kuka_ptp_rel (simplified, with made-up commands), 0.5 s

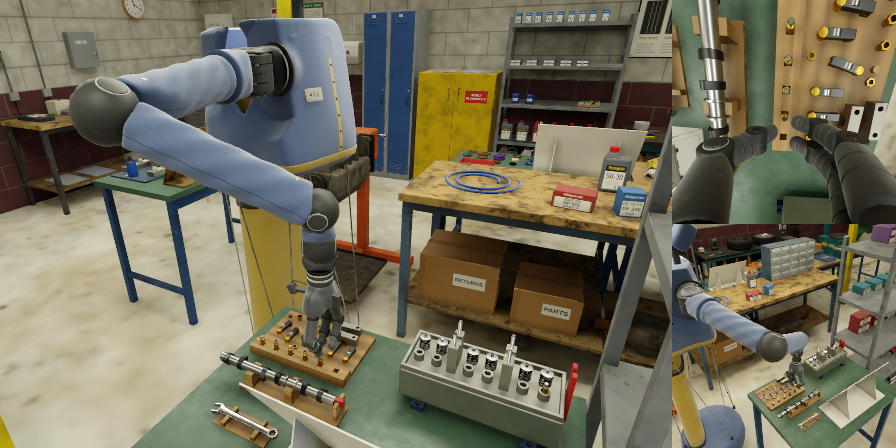R joints 90 70 -121 115 -62 -13 30, 557 -494 80, 0 -1 -100, -20 98 -1, 15, tips 0 -19 177, 15 18 178, -15 18 178. Torso joints 892. Camera 1124 -1099 763, -59 70 -41, 77 64 -2

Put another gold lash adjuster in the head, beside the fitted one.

PTP_REL {A1 -1.03, A2 -0.19, A3 -0.12, A4 -0.53, A5 1.05, A6 -0.49, A7 -0.48}
GRIP(15.2)
